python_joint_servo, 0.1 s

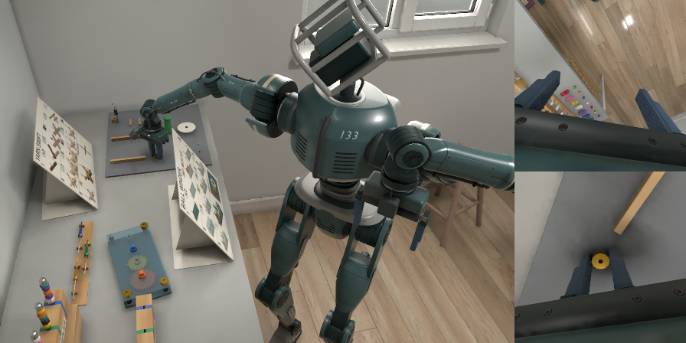R joints 114 118 -139 54 -83 61 -63, 41 -750 803, 0 0 -100, 2 -100 0, 27. L joints 139 57 -105 109 -56 107 -124, 358 260 1249, 0 0 -100, -4 100 0, 110. Torso joints 448. Base. Camera 1054 414 1932, -65 -43 -63, -57 82 2
right.servo_j([1.993, 2.065, -2.431, 0.938, -1.443, 1.066, -1.094])
right.gripper.move(0.027)
left.servo_j([2.424, 0.992, -1.827, 1.898, -0.983, 1.865, -2.168])
left.gripper.move(0.110)
torso.move(0.448)
base.move(0.000, 0.000, 0.000)

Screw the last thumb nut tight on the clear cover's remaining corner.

right.gripper.move(0.000)
